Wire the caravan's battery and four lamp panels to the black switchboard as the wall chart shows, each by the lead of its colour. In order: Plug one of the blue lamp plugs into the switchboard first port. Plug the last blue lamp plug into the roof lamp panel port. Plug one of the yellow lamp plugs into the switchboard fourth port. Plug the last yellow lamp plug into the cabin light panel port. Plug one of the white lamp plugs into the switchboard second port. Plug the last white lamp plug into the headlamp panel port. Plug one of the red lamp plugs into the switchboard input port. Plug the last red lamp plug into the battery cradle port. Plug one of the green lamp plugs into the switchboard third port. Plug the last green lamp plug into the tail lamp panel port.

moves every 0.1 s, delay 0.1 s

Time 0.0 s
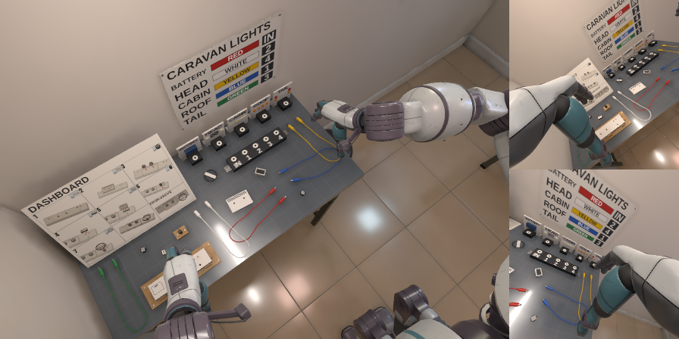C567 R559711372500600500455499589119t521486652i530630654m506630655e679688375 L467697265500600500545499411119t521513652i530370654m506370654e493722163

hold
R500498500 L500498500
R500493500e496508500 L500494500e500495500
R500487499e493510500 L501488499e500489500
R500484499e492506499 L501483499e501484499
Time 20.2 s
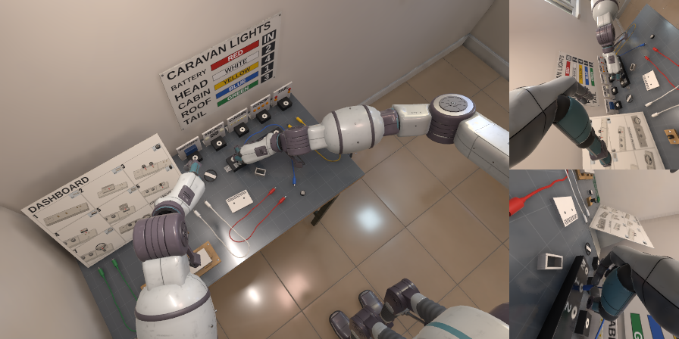C567 R492763388461570560413493451000t525544634i529568637m509556579e645700377 L452698320452582531445500416119t521514652i530370654m506370654e485693183

Ri504481487
hold
R500504501
R501507502
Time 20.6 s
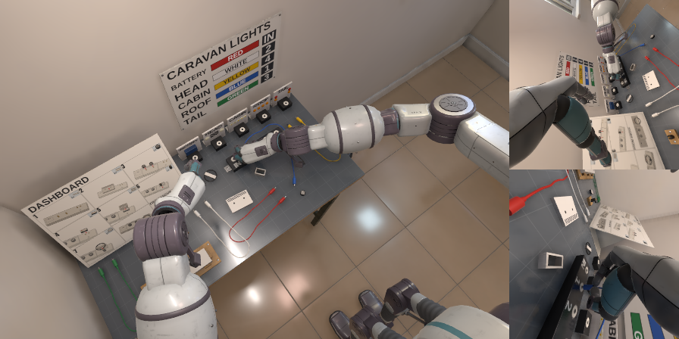C567 R492763388461570560413493451000t525544634i527568636m509556579e645700377 L452698320452582531445500416119t521514652i530370654m506370654e485693183

R501509502
R501510502
R502510502
R502511502
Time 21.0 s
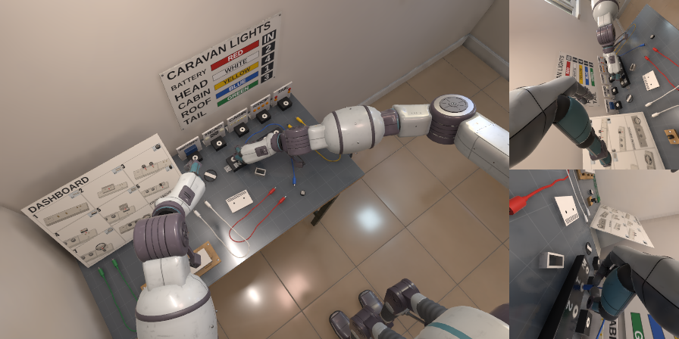C567 R493763388461570560413493451000t525544634i527568636m509556579e645700377 L452697319452582531445500416119t521514652i530370654m506370654e485693183

R502509503
R502508503
R502509504
R501509504
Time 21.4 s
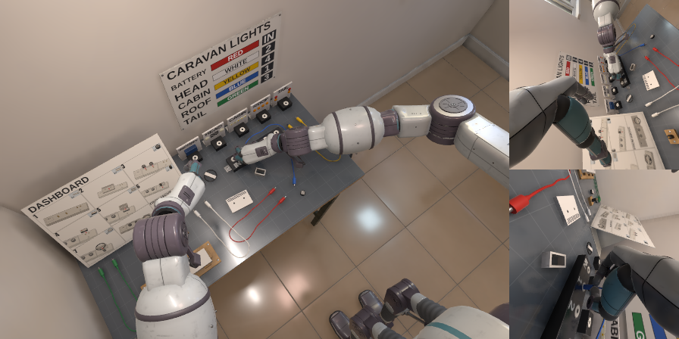C567 R493764388461570559413493451000t525544634i527568636m509556579e646701377 L452698320452582531445500416119t521514652i530370654m506370654e485693183

R500509503
hold
R501509502
hold
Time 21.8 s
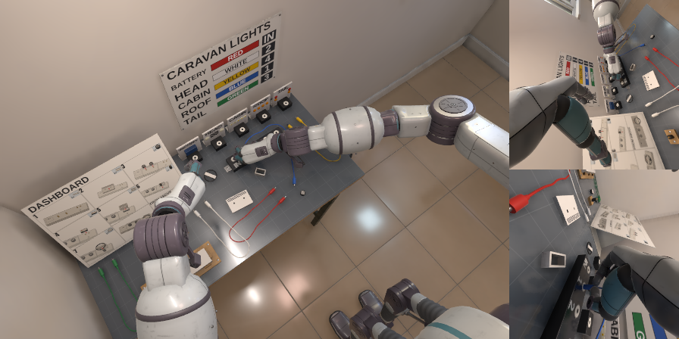C567 R493764389461570559413493451000t525544634i527568636m509556579e645701377 L452697320452582531445500416119t521514652i530370654m506370654e485693183

hold
R502506502t502513494i502487493
R502503502t500502499i500498499
R501502502t500499500i500501500
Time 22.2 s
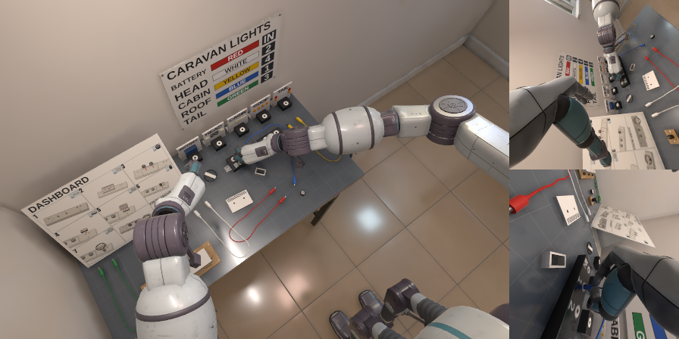C567 R493765388461570559413493451000t525544634i527568636m509556579e646701377 L452698320452582531445500416119t521514652i530370654m506370654e485693183

R501501502
Rt500498500i500501500
R501500502t500498500i500501500
Rt500495500i500504500
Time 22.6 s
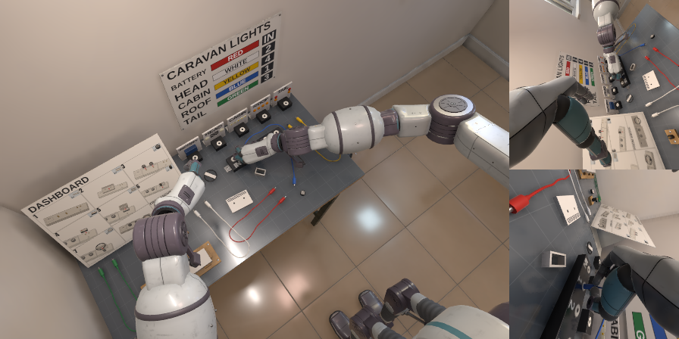C567 R493764389461570560413493451000t525543634i527570636m509556579e646701377 L452697320452582531445500416119t521514652i530370654m506370654e485693183

Rt500493500i499510499m500499506
R500501500i499511499m500500507
Rt499498500i499505500m500500507
Rt499501500m500500507
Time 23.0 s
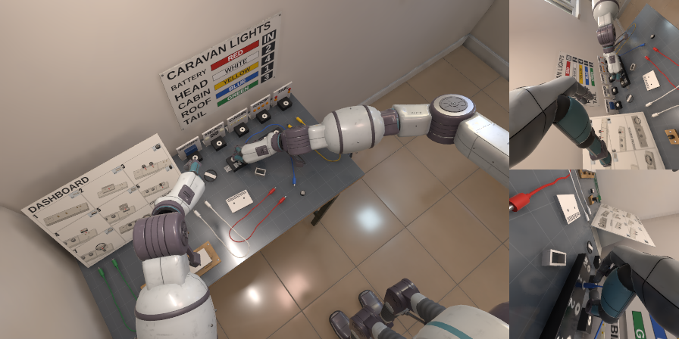C567 R493764389461570560413493451010t525537634i526579635m509555584e646701377 L452698320452582531445500416119t521514652i530370654m506370654e485693183

Ri500498500m500499506
R502498496m500500505
R506493490
R510484486497501499500
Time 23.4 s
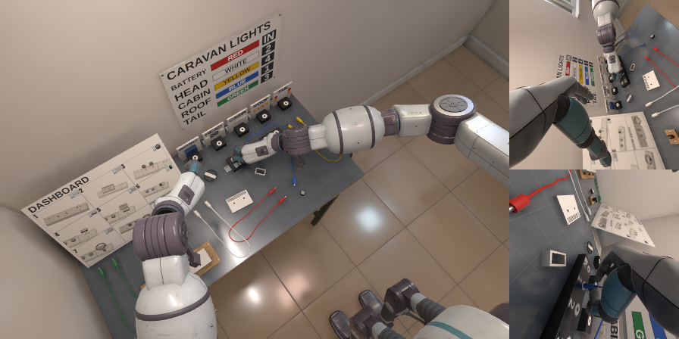C567 R493764388461570560413493451009t524538634i526579636m509554592e646701377 L452698320452582531445500416119t521514652i530370654m506370654e485693183

R512474484491502497500
R513468486484504495500e505469513
R517469489478507493500e507465514
R524478492474508492500
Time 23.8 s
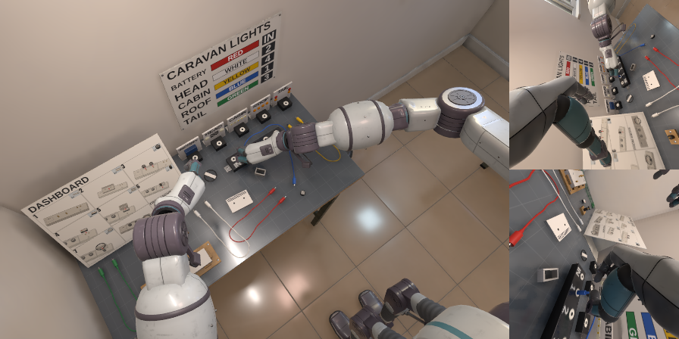C567 R498754382465578552411490455009t524538634i526579636m509555593e650695381 L452697320452582531445500416119t521514652i530370654m506370654e485693183

R532490495472508492500
R537499498472508492500
R539503499473508492500
R539506498473507492500
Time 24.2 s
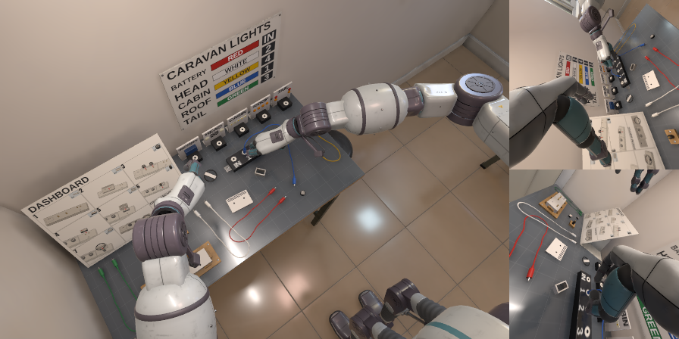C567 R511750378479595522405486471009t524538634i526579636m509555593e659688386 L452698320452582531445500416119t521514652i530370654m506370654e485693183

R539508497472507492500
R538511497472508492500e529513500
R537514498473508492500e527515499
R534520497473508492500e524521495
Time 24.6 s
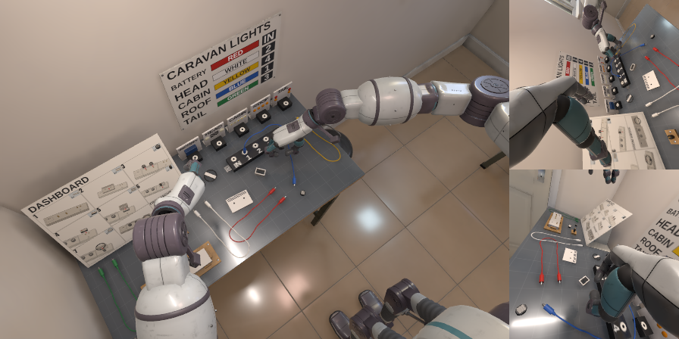C567 R529753375490598485402488487009t524538634i526579636m509555593e672692386 L452698320452582531445500416119t521514652i530370654m506370654e485693183

R529526495473508492500e518527492
R520530494475507493500e509528490
R509532494479506494500
R502529495486504496500
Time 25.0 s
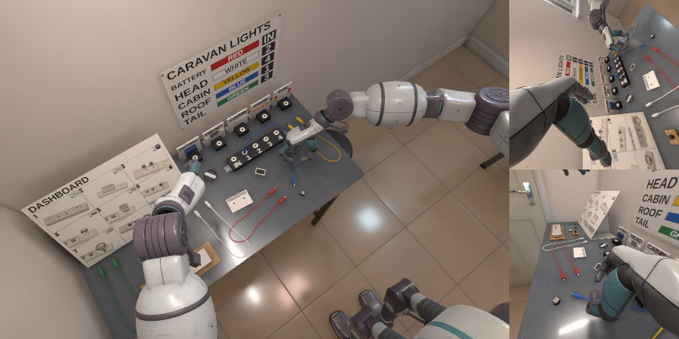C567 R541763371496587450400496502009t524538634i526579636m509555593e680702383 L452698320452582531445500416119t521514652i530370654m506370654e485693183

R499525495
R500518496
R501509498
R501502499500500500500
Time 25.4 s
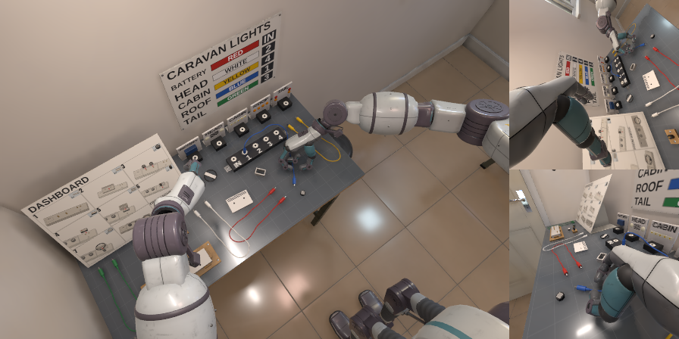C567 R541773369497580440400500506009t524538634i526579636m509555593e678710380 L451698320452582531445500416119t521514652i530370654m506370654e485693183

R500500500
hold
R499501497
R497502491
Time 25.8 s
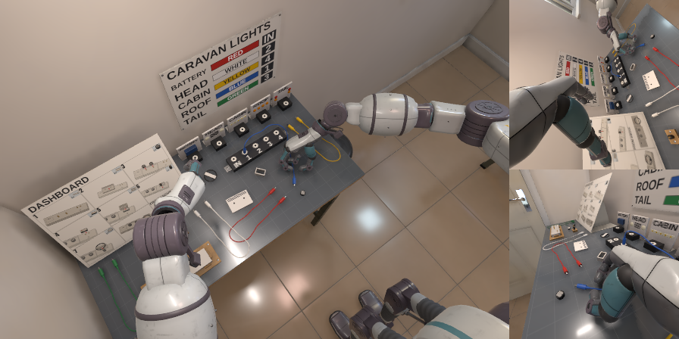C567 R542773369497580440400500506009t524538634i526579636m509555593e678710380 L452698320452582531445500416119t521514652i530370654m506370654e485693183

R497505486501500500500
R498507485e499500500
R499509489
R499509495
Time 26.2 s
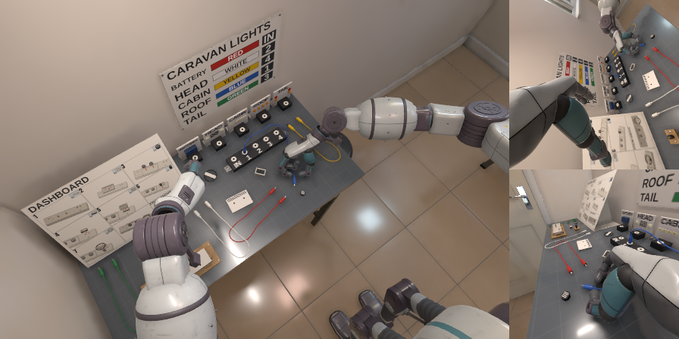C567 R541776363497580440400500506009t524538634i526579636m509555593e678711379 L452698320452582531445500416119t521514652i530370654m506370654e485693183

R500508497
R500504499
hold
hold
Rt499500500
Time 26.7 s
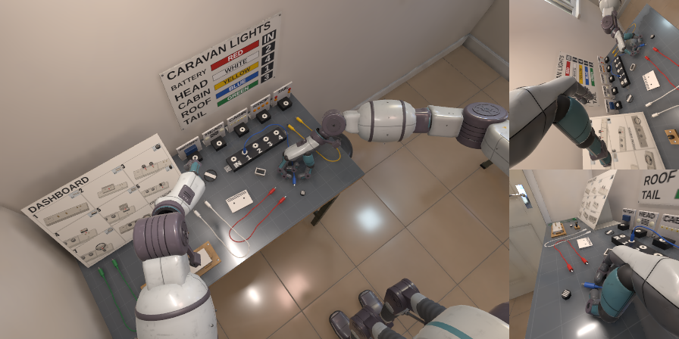C567 R540778362497580440400500506008t525538633i526579636m509555593e677712379 L452698320452582531445500416119t521514652i530370654m506370654e485693183

Rt499502500i500496500
Rt500503500i501495500
Rt500504501i501495500
Rt499504500i500495500
Ri500495500
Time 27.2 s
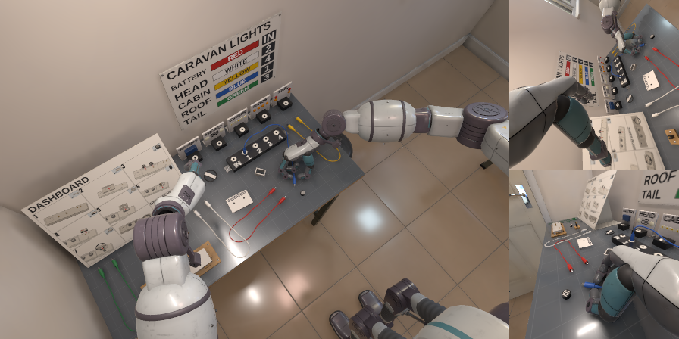C567 R541778362497580440400500506003t525540633i527574636m509555593e677712379 L452698320452582531445500416119t521514652i530370654m506370654e485693183

Rt499503500i501495500
Rt499503500i501495500
R500502500t499504500i501495500
Rt499500500i500499500
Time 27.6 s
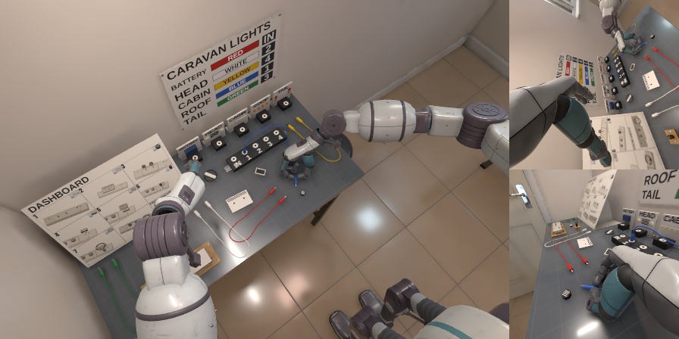C567 R540778362497580440400500506000t525542633i528568636m509555593e677712379 L452698320452582531445500416119t521514652i530370654m506370654e485693183

Rt499503499i500498498m500500499
Rt499503498i500497497m500499496
Rt499505498i500496498
Ri501496498m500500496
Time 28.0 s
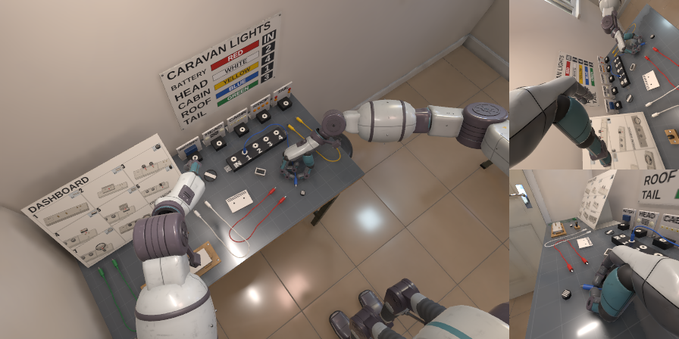C567 R540778362497580440400500506000t525542633i527567635m509554590e677712379 L452698320452582531445500416119t521514652i530370654m506370654e485693183

Ri501495498m500500496
Rt500506498m500500496
Rt500507497i501494497m500500496
hold
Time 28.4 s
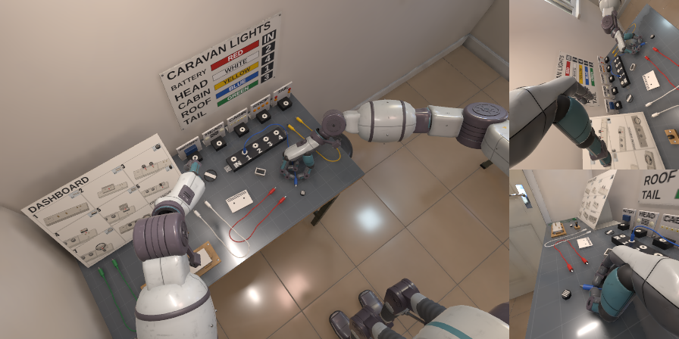C567 R540778362497580440400500506000t525542633i528567636m509554585e677712379 L452698320452582531445500416119t521514652i530370654m506370654e485693183

R500496500t500508497i501493497m500501497
R500484500t500509496m500501497
R499470505506498501500i501492496
R499459514515495503500t500506498i501494497m500500498e504467515
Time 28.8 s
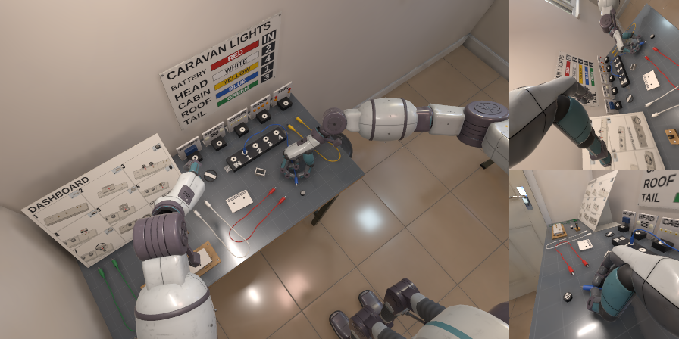C567 R540774362497581441400500505000t525543633i527568636m509555581e678711379 L451698320452582531445500416119t521514652i530370654m506370654e485693183

R498454526521493505500t500507497i501493496m500500498e504459517
R497454537524493506500e503460515
R496457543526492506500t501509496i502492495e502464513
R495459547527491506500t500506497i501494496e501467511
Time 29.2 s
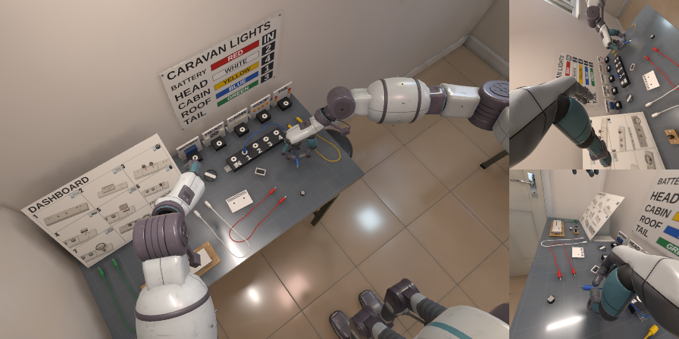C567 R539755376494595469400492494000t524543634i527567636m509555579e679696386 L452698320452582531445500416119t521514652i530370654m506370654e485693183

R494461548526491506500t500505498i501495497e500470508
R492462549526492507500e499473506
R487466549527492507500e494477505
R480473549527492506500t501506497i501494497e487483503
